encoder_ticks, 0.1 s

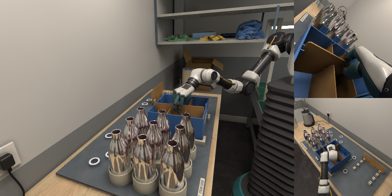R joints 42 4 75 14 -58 -23, 709 -241 1026, 40 -6 -92, 88 31 36, 0, tips 9 44 121, 24 49 125, 7 56 125, -10 43 56, -22 42 50. Torso joints 405. Base. Camera 1222 405 1409, -43 -83 -36, -88 48 -5
2529,2095,2901,2207,1383,1784,0,9,44,121,24,49,125,7,56,125,-10,43,56,-22,42,50,405,0,0,2048

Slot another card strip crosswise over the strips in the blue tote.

2550,2110,2870,2253,1357,1808,0,29,92,81,16,28,113,4,21,96,-10,44,55,-22,42,50,405,0,0,2048
